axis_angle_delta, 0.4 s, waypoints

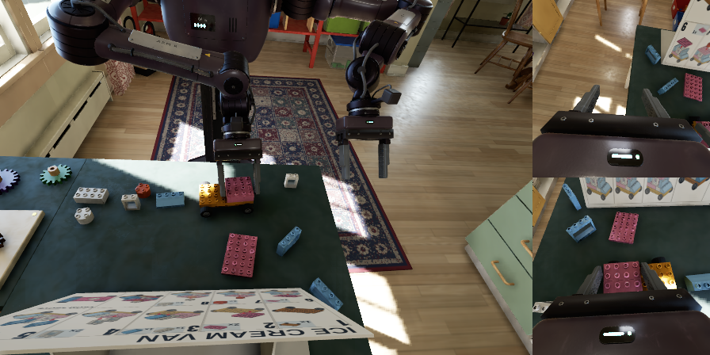R 507 76 53, 70 9 -71, 12 -99 0, 70. L 534 342 150, 70 6 -71, 9 -100 0, 77. Base. Camera 942 61 553, -69 12 -72, 6 99 10

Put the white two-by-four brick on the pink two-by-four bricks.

right position: -0.8 -2.9 3.8; rotation: -0.26 0.30 -0.92 1.0; gripper: 7.6
left position: 0.0 0.0 0.0; rotation: 1.00 -0.08 0.02 0.1
base: 0.0 0.0 0.0
